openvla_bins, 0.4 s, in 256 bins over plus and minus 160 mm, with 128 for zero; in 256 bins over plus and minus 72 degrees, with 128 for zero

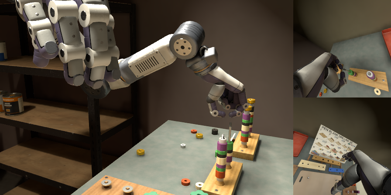R -73 -34 257, 0 97 25, 69 18 -70, 96, tips 15 -12 123, 21 106 124, 4 106 125, -13 107 122, -28 104 102. L 201 53 698, 0 97 25, -99 4 -17, 1, tips 17 -35 106, 19 -59 108, 6 -44 74, -10 -40 66, -21 -39 60. Camera 387, 0 -97 -25

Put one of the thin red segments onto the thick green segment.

128 128 128 128 128 128 255 128 128 128 128 128 128 128 128 128 128 128 128 128 128 128 82 152 127 128 113 124 46 128 130 129 128 128 128 128 128 128 128 128 128 128 128 128
